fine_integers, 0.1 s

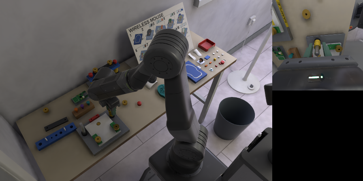R 429 141 72, 0 0 -100, -100 -1 0, 33. Base. Camera -125 396 945, 51 -38 -77, -62 -79 -2
42898,14143,7235,-22266,22139,23,3341,0,0,0

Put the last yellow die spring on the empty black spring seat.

42878,13889,8990,-22368,22048,23,3341,11,-12,-4
